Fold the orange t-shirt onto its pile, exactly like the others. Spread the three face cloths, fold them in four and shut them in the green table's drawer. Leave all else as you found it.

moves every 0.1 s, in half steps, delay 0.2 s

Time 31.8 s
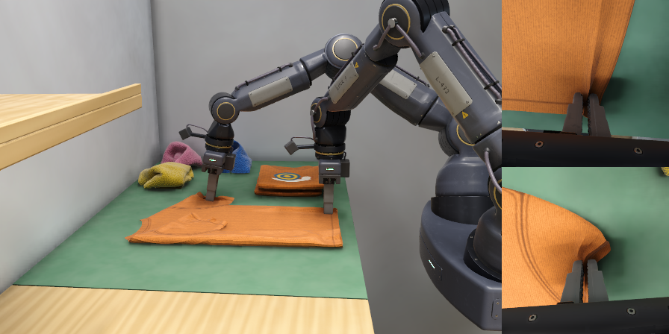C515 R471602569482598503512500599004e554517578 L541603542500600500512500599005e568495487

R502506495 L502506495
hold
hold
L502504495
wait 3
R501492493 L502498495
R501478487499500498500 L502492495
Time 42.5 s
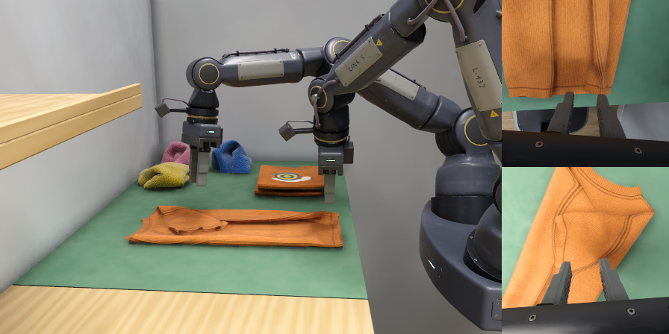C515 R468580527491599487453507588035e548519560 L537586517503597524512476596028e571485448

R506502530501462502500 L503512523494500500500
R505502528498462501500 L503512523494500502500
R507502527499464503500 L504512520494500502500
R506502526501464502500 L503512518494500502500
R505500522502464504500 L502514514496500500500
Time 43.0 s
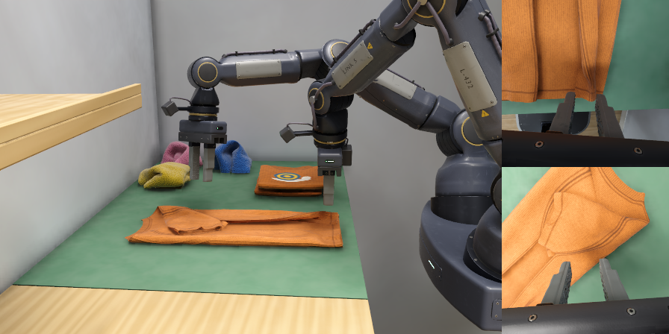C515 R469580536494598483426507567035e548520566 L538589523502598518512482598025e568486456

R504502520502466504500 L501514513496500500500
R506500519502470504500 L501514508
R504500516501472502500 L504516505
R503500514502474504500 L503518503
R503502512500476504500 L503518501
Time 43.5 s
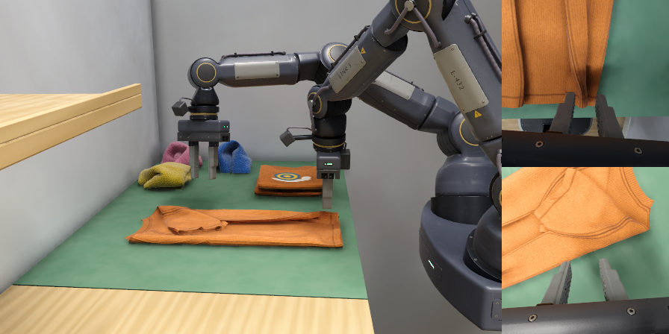C515 R470581542497598483408504540035e548522570 L538593527502599514512486598025e566488463

R503498514500476504500 L503518501
R504500509502478504500 L502518499
R503500507502482504500 L500516500
R504500505501486502500 L502510499
L502506499
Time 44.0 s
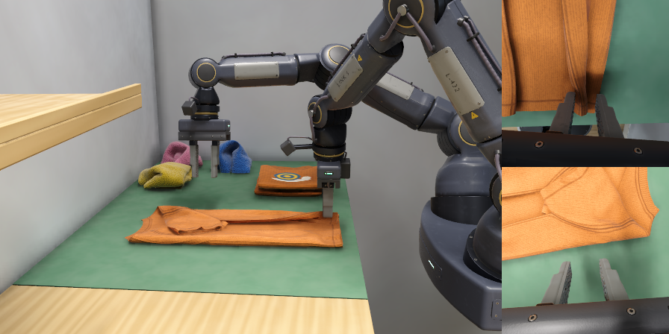C515 R470581545498598483402501518035e548523572 L538598527502599514512486598025e565490465

hold
hold
hold
R502498499
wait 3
L501498497500500500491
hold
hold
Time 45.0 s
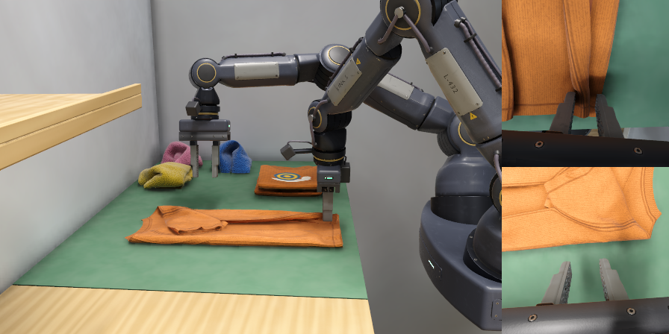C515 R470581546498598483401500512035e548523572 L538600527502599514512486598025e564490466

hold
hold
hold
L500500500500500500493
hold
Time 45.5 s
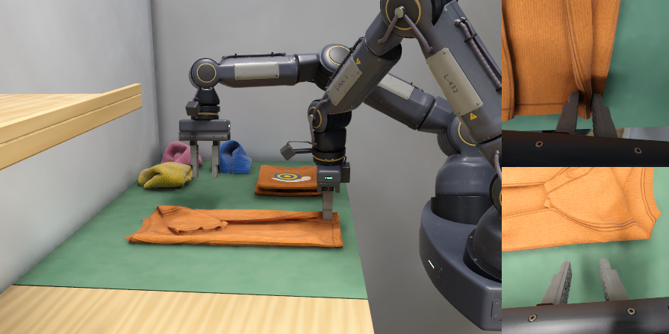C515 R470581546498598483401500512035e548523572 L538600527502599514512486598016e564490466

hold
L502498499
L502498499500500500495
hold
hold
hold
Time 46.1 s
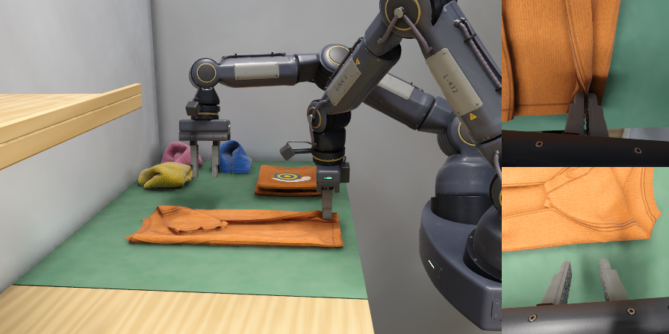C515 R470581546498598483401500512035e548523572 L538600527502599514512486598003e564491466

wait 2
L503490492
L502480484501498502500
L500476478
L498480475
L500488472502500499500
L499494470506500500500
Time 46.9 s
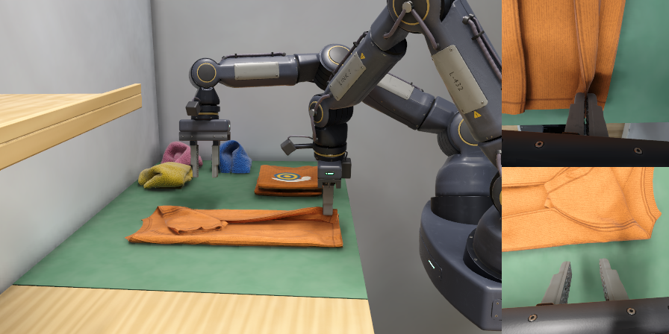C515 R470581546498598483401500512035e548523572 L538597524501599515511485598003e566489463

L499498470513500499500
L499500470516500498500
L499504470516500498500
L498512473516500498500
L499518477516500498500
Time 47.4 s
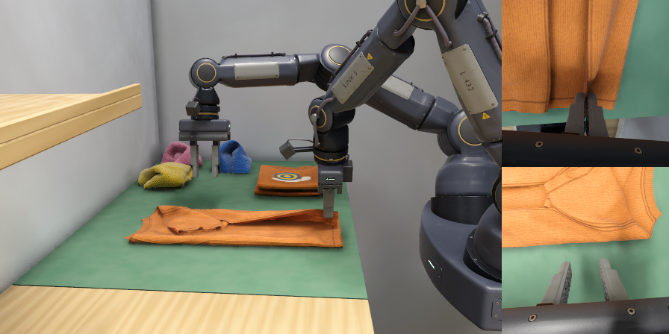C515 R470581546498598483401500512035e548523572 L537596516502597524511476596003e566487453

L499518481513500499500
L500510489508500499500
hold
L502500499500500500500
hold
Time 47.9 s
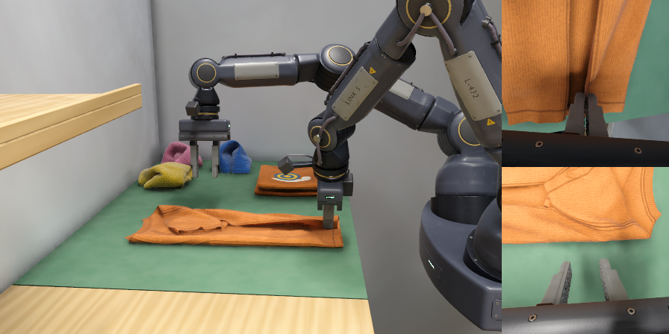C515 R470581546498598483401500512035e548523572 L536599512504594534511465593003e564489444

L503500501
L504500505
L504500509
L502500510500502500500
L502502510
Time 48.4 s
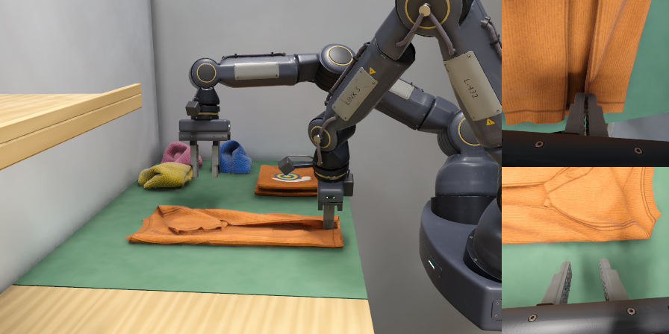C515 R470581546498598483401500512035e548523572 L537600513504594534511466593003e563489445

hold
hold
hold
L502498499500500500510
R502498499 L502498499500500500508
R502498499499500503500 L501496497
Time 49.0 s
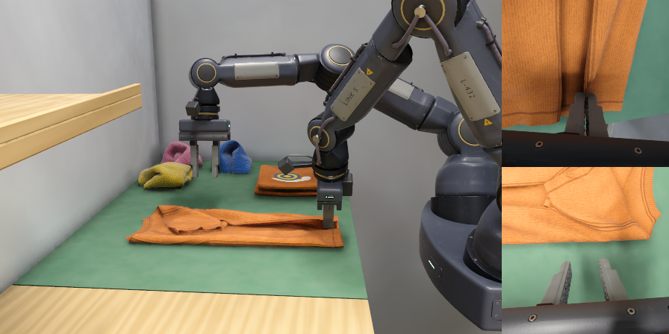C515 R470581546498598483401500512035e548523572 L537600514504594534512466593003e563490446

L501496497500500500507
L501496497
L501494497500498500511
R501498497 L500492496
L501490493500500500515
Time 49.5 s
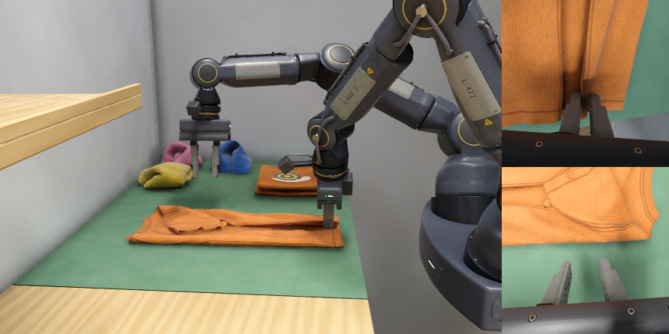C515 R470581546497598482401499512035e549522573 L537599514504594534511466593011e563490446

R502498495 L501488491
R502498495 L498486490498502501519
R501498493502500499500 L495478487497506503500
R501498491 L491470484495512504509
R501498487502500499500 L487464479493516505500
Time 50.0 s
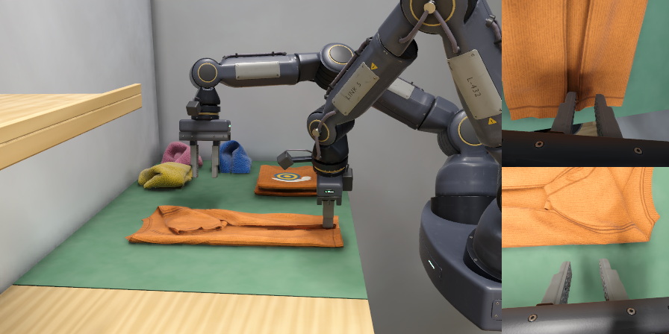C515 R470581545497598482401499512035e549522573 L536596512504594533512467594029e565488444

R501500487504500500500 L483464479492520507500
R501500487 L480466478490522508500
R501498487 L479470480492522507500
R499498487502500499500 L477480481494524507500
R501498487504500498500 L475488482494524507503
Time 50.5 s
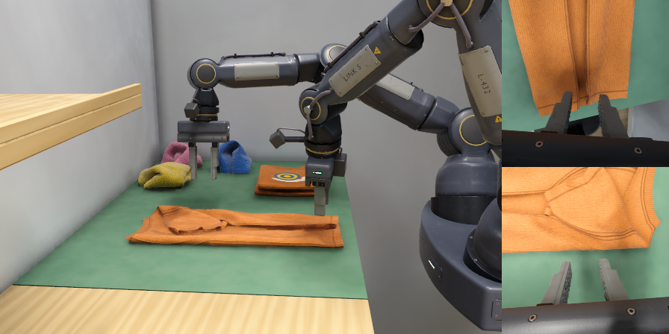C515 R470581542497599485401499512035e548522570 L532588506503596526529474592032e569486440

R501498487504500500500 L471492482494524507500
R502498488 L463492483497526508500
R501500487 L456494483496530506500
R499500487502500499500 L452496483496532506500
R498498486 L446496483496534506500
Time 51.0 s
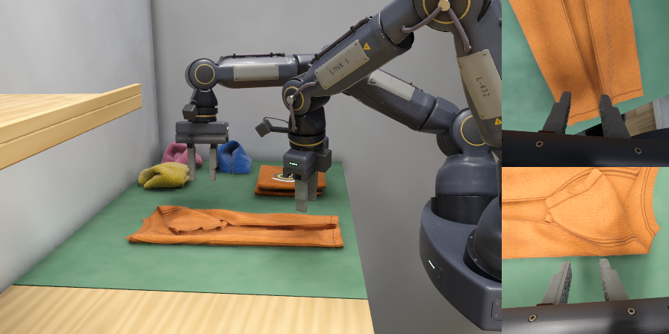C515 R469581539498599487401499512035e547523566 L523585502503598521552480583035e567488439

R500498485504500500500 L442494485497534508500
R501498487 L438494484495536509500
R502500484 L436494485494538507500e458534502
R501500487502500499500 L434496486496538506500
R501500487 L431496485496536506500
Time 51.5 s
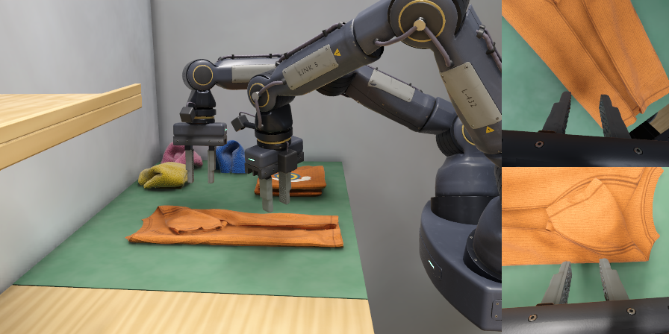C515 R469581535498599490401499512035e546523563 L507583497503599516577487563035e559493439

R501498487502500499500 L434496486496536506500
R501498487503500501500 L435496488496536506500
R501500487503500501500 L433496488496536506500
R502500488502500499500 L435496490496534506500
R500500489502500499500 L439498488496534506500
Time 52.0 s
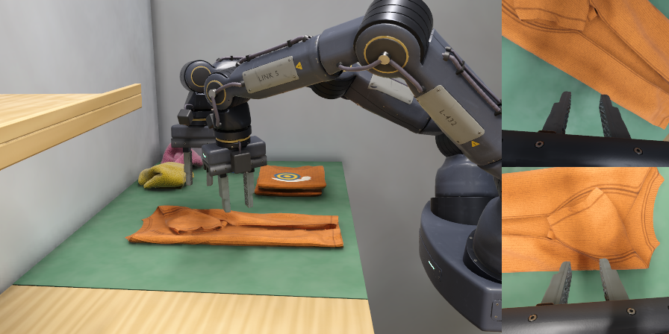C515 R468582531498600492401499512035e545525559 L489583494504599511594493533035e548503441

R500500489 L442498489496532506500
R503500490502500499500 L447498491496528506500
R503498492 L450496494498526505500
R501498493503500501500 L457496494497524503500
R501498493 L463498493497520503500
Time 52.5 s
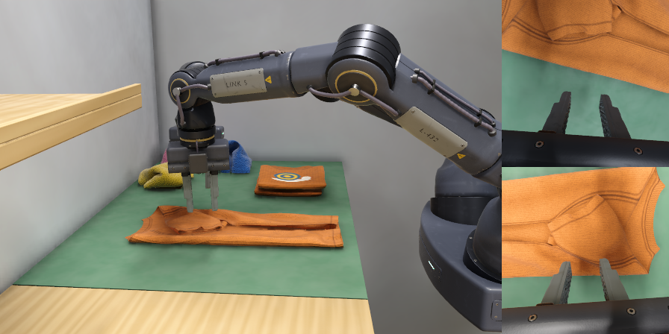C515 R468582528499600493401500512035e544526556 L472582491502600507600498505035e539513446

R503498492 L470498495497516503500
L476498495499512503500
R503500497 L488498498499508503500
R502500499
hold
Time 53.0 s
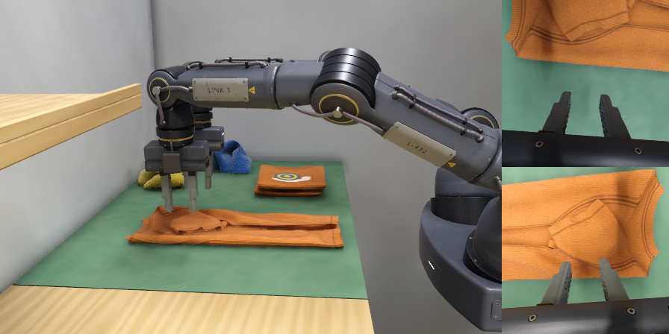C515 R468582527498600494401499512035e544526554 L463582489501600505599500489035e534521452

hold
B501499500
B505492500
B513480500
B520471500
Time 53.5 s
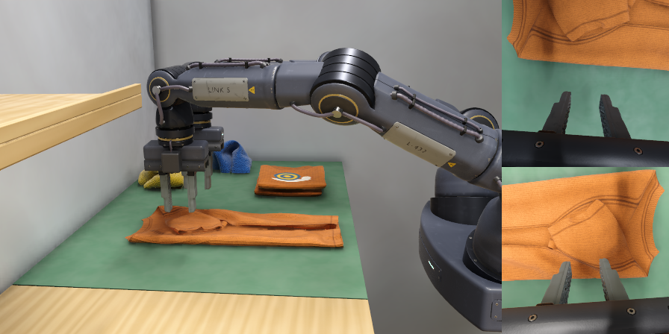C515 R468582527498600494401499512035e544526554 L463582490500600505599500488035e534521453

B521470500
B516478500
B509491500
B511499500
R504496494502500499500 B520501500
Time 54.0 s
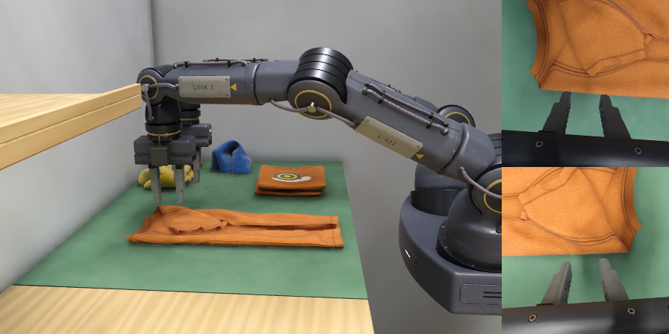C515 R460582541498600494401499512035e537526567 L456582504501600505599500488035e527521466

B525500500
B518500500
hold
hold
hold
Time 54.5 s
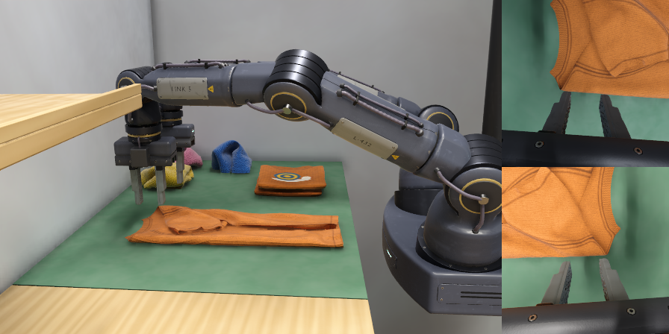C515 R451583541499600495401500512035e527527568 L446583504501600505599500488035e518521467

hold
hold
hold
R504498500
hold
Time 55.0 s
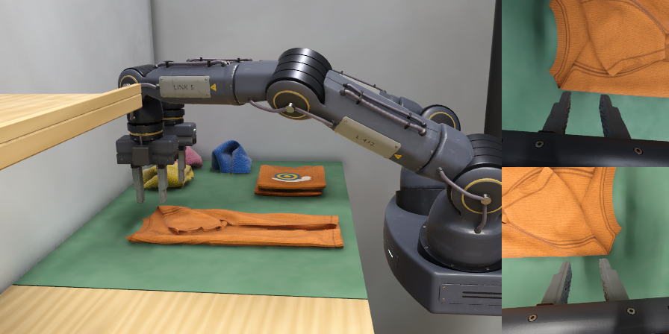C515 R452582541499600495401500512035e527527568 L447582504501600505599500488035e518521467

hold
R496512500 L494512500
R489526500 L485526500
R486538502 L480540499
R486542502 L480542499
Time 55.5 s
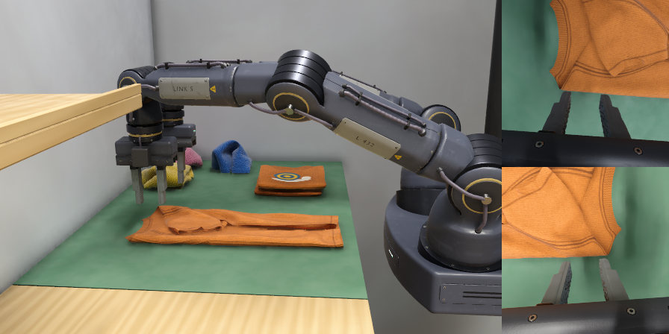C515 R451584541499600495401499512035e527528567 L446584504500600505599500488035e518522468

R489546500500500500500 L486546502
R494548500 L490546502
R498544501 L496544500
R501536502 L497536499
R502520499 L500520500
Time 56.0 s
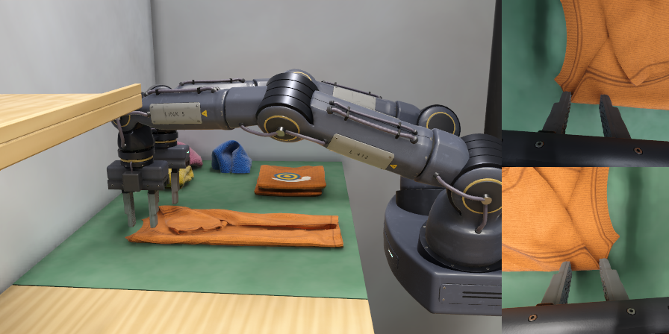C515 R447596541499600495401500512035e524536565 L442596504501600505599500488035e514531471

hold
L503498501500500500497
R503498501 L504498498500500500496
L504498500500500500509
L502498499
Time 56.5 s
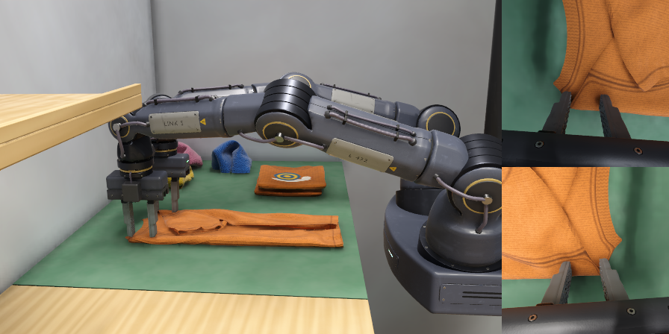C515 R447600541499600495401500512035e523538565 L441600504501600505599500488034e513534471

hold
hold
hold
hold
R504502500 L503500501
R504504500 L503504501
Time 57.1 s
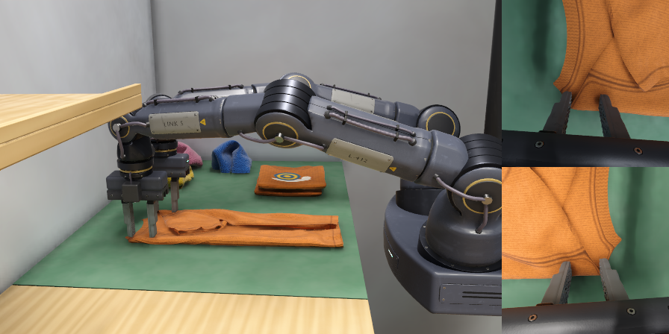C515 R447600541499600495401500512035e523538565 L441600504501600505599500488034e513534471

R503506501 L504506500
R503506501 L504506498
R504506498 L502504499
R504506498 L503506501
R503506501 L503506501
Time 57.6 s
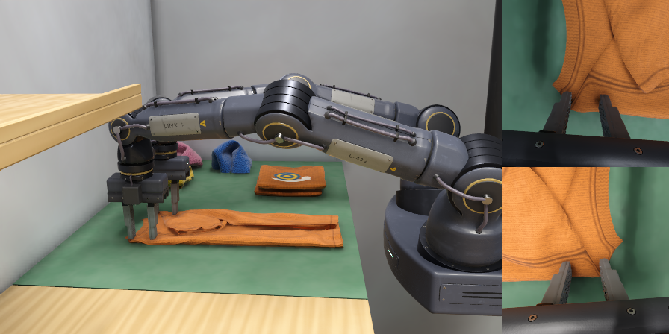C515 R447602541499600495401500512035e523539565 L441601504501600505599500488034e513534471

R503506501500500500495 L504506500500500500495
R504506500
R506504500500500500490 L506504500500500500490
R508506499 L508506499
R508506499500500500490 L506504500500500500495
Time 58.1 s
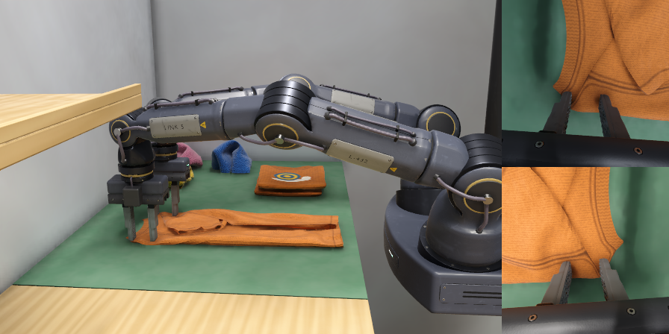C515 R447602541499600495401500512034e523539565 L441602504501600505599500488030e513534471

R506504500 L506506500
R506506500500500500495 L506506500500502500495
R508506499 L509506501
R508504499500500500495 L506506500501500502495
R508504499 L508504499
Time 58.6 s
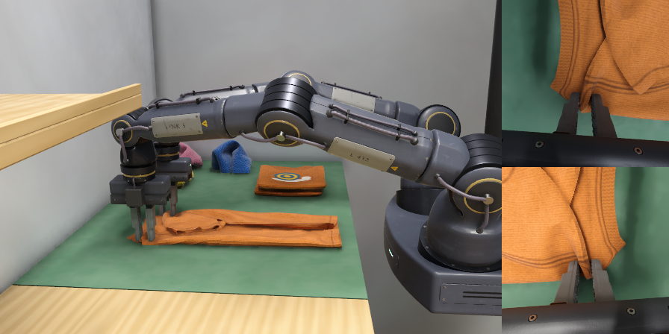C515 R448602541499600495401500512015e524537567 L443602504501600505599500488015e513533470

R508506499500500500497 L508506499502500499497
R509506501 L509506501
R509504501 L509506501
R508506499 L508506499
R508506499 L508506499
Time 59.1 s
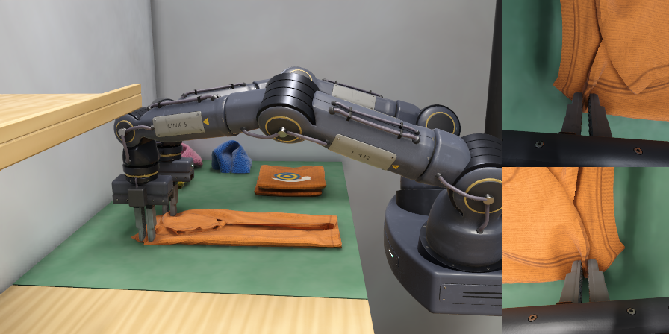C515 R449602541499600495401499512008e524535568 L444602504500600506599501488008e514531468

L508506499
hold
hold
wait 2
R514490498 L514490498499500498500
R527474498 L524474497
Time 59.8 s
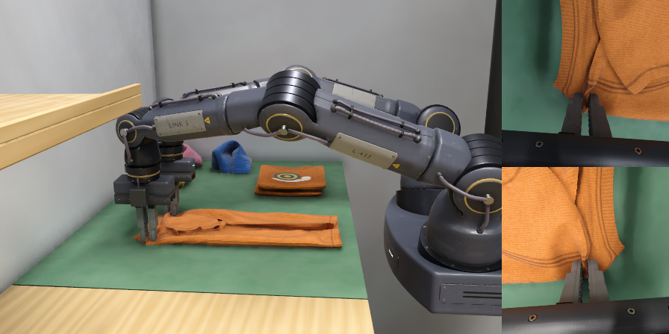C515 R450602541499600495401499512008e525534569 L444602504500600506599501488008e514530467

R533460497 L533460495497500499495
R535454497499500498495 L535454495
R533456497 L533456497
R533458495 L533460497
R535460495 L535460497
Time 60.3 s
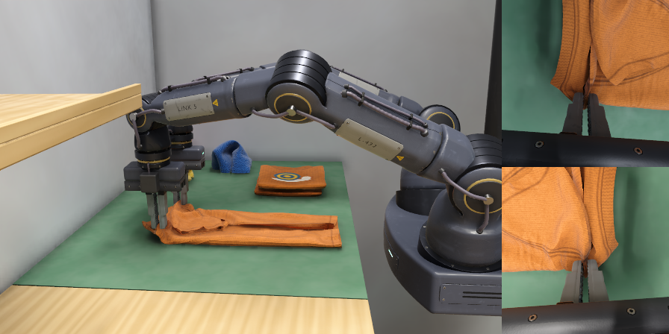C515 R457594540500600495401500512006e528526573 L451594503501600504599500488006e518522464

R535462495 L535460495
R535462497 L535462495
R535462497 L537464496
R535464497 L537464496
R537464496 L537464496
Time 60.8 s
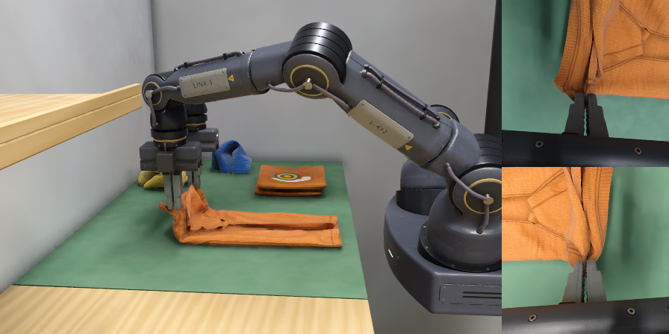C515 R466584539500600495401501512003e534515577 L460584502501600504599500488003e524512459

R537464496 L539464495
R539464495 L541464494
R539466495 L539464495
R539464495 L540464497
R541462494 L542462496
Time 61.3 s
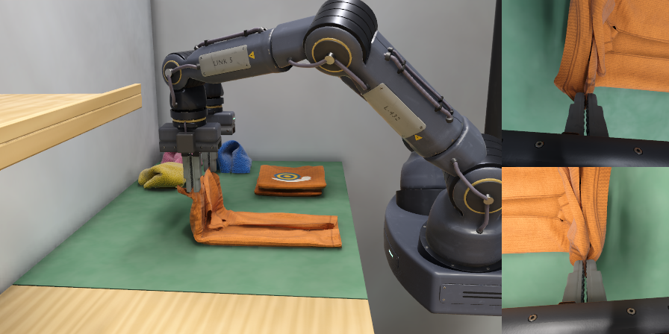C515 R475575538500600495401501512003e542506580 L470575501501600504599500488003e532503455

R543462494 L543462495
R542468496 L543468494
R542474496 L543474495
R543482495 L545482495
R543490494 L545488495
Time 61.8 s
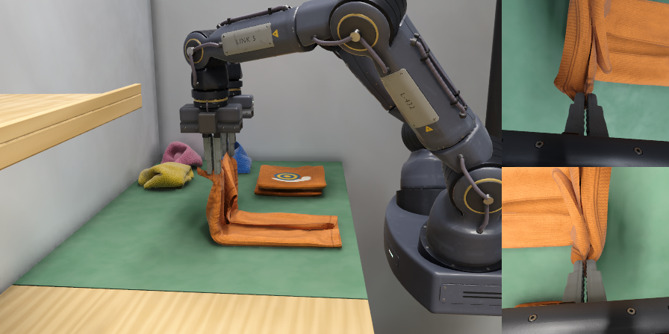C515 R486566536500600495401501512003e550499582 L480566499501600504599500488003e541496451

R543498494 L545498493
R545506495 L545508493
R545516495 L545516495
R545522495 L547522494
R545526495 L547526494
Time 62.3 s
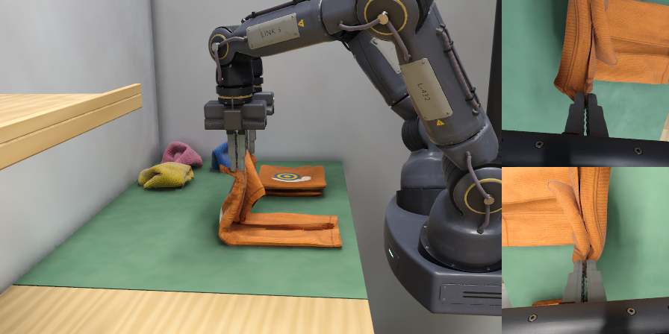C515 R497565535500600495401501512003e557493585 L492566498501600504599499488003e550490447

R545528495 L545526495
R543528495 L545528495
R542526496 L543528494
R540528497e508498510 L541528494
R539528495 L541528494
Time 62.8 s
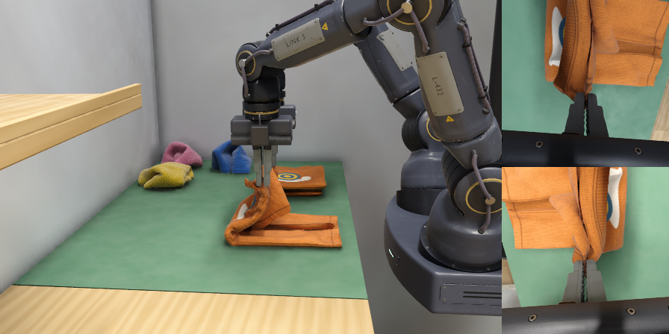C515 R508573533500600495401501512003e563490587 L504573496501600504599499488003e557487444

R539532495 L539530495
R538532493 L539532495
R537534496 L539534495
R535532497 L536534494
R537534496 L536534494
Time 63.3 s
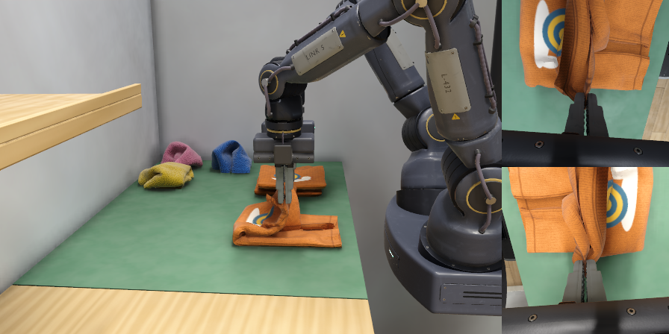C515 R518582532500600495401501512003e565490588 L514581495501600504599499488003e561486442

R536534494 L537534496
R537536496 L539536495
R539538495 L541538494
R535534495 L538534493
R528526495 L530526494
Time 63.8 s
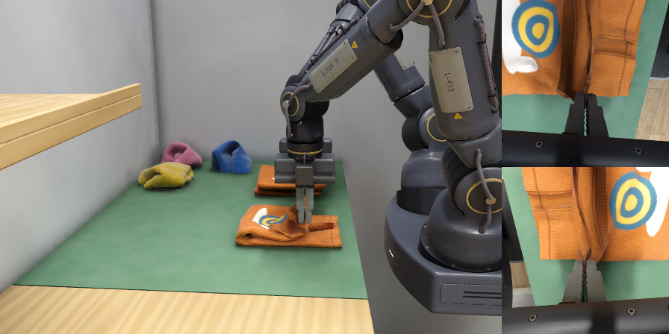C515 R528591530500600495401501512003e565489587 L524591493501600504599499488003e562485442

R519516499 L518516497
hold
hold
L503498501
hold
hold
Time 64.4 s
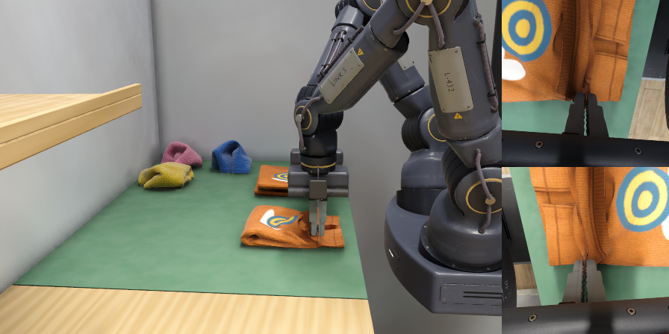C515 R532596530500600495401501512003e564489585 L529596493501600504599499488003e562485442

R502500499501500502510 L502500499500500500510
R502500499501500502508 L504500498500500500509
R504500498
R504500500500500500509 L504498498503500501515
R504500500 L504498500
R504500500500500500511 L504500500500500500512
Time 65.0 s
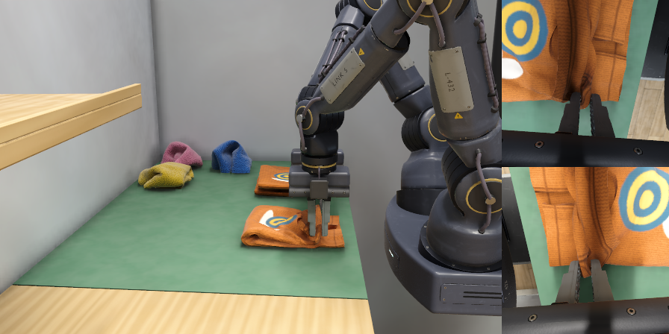C515 R533596529499600495401500512014e564489585 L529596492501600505599499488012e562485442

R506498500 L506500500
R508498499 L506500500500500500514
R510498498 L509498501
R510500498 L513498499
R514500498 L516500498
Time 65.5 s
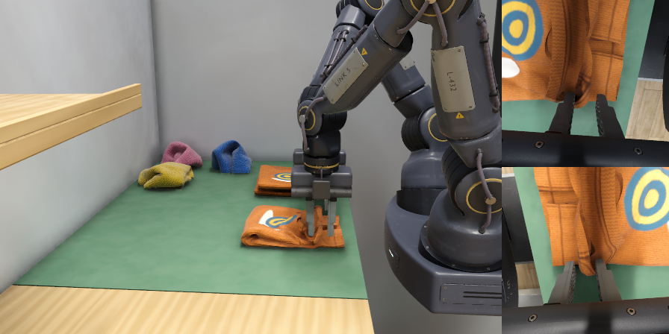C515 R534596529500600495401500512025e565489585 L530596492501600505599500488026e563485442

R522500500500500500503 L521500498
R527498498 L525498498
R529498497 L529498497
R531500496 L529500497
R529500497 L531500496
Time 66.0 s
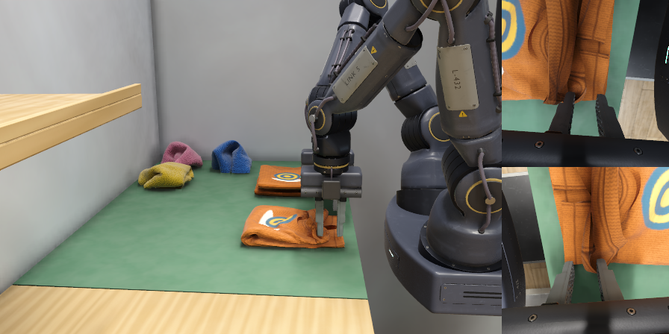C515 R539596529500600495401500512028e566488585 L535596492501600505599500488026e566484441

R529498497 L531498496
R531496496 L531496496
R531498496 L529496497
R527496498 L527496498
R521496498 L521496498
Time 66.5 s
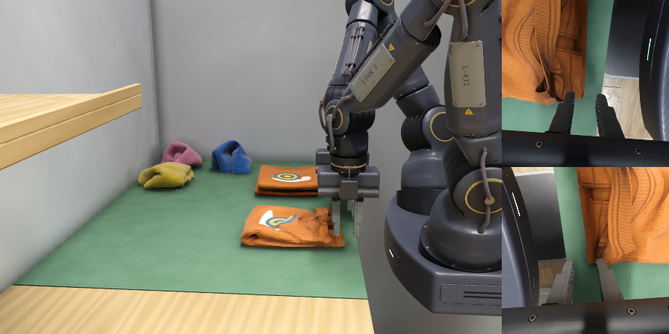C515 R546596528500600495401500512028e570486584 L543596491501600505599500488026e571483440

R514494498 L514494498
R508488499 L509488501
R504480500 L504480500500500500503
R500472500 L500472500
R498468501500500500503 L498468501500500500504
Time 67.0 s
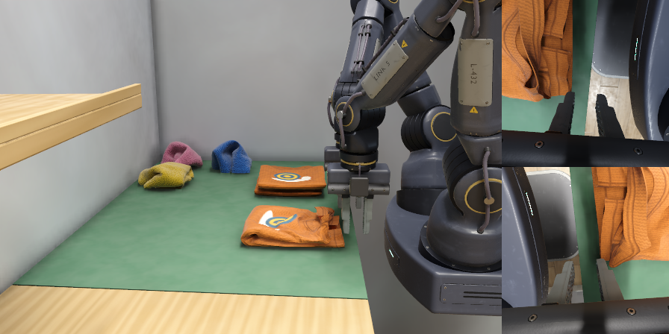C515 R550594527500600495401500512028e573485585 L547594490501600505599500488026e576482440

R496464500 L496466502
R492464501500500500504 L492464501
R482464503 L482464503
R470464506500500500506 L469464504500500500503
R455464505 L455464505
